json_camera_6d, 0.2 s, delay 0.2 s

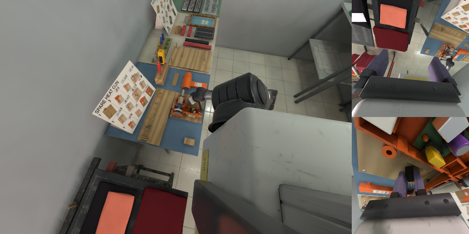R 131 -125 925, -16 12 98, -85 49 -20, 19. L -310 182 133, 0 36 93, 17 -92 36, 94. Base. Head -80 69. Camera 1711, 0 -36 -93
{"right": {"position": [0.131, -0.125, 0.925], "rotation": [0.502, 0.865, -0.024, -0.850, 0.488, -0.199], "gripper": 0.019}, "left": {"position": [-0.310, 0.182, 0.133], "rotation": [-0.985, -0.162, 0.064, 0.174, -0.917, 0.358], "gripper": 0.094}, "base": [0.000, 0.000, 0.000], "head": [-1.396, 1.198]}

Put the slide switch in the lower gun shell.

{"right": {"position": [0.131, -0.125, 0.925], "rotation": [0.502, 0.865, -0.023, -0.850, 0.488, -0.199], "gripper": 0.034}, "left": {"position": [-0.310, 0.182, 0.133], "rotation": [-0.985, -0.162, 0.064, 0.174, -0.917, 0.358], "gripper": 0.094}, "base": [0.000, 0.000, 0.000], "head": [-1.394, 1.198]}
